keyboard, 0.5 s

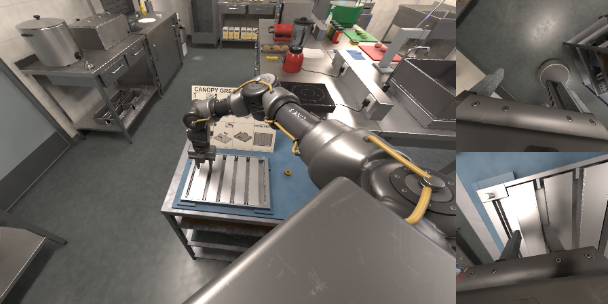R -106 654 501, 0 100 0, 99 0 -11, 46. L -600 375 -51, 0 100 0, 82 0 57, 110. Base. Head -35 48. Camera 700, 0 74 67, 100 0 0

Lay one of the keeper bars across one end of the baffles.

R> d54 r32 w6 i1 x10
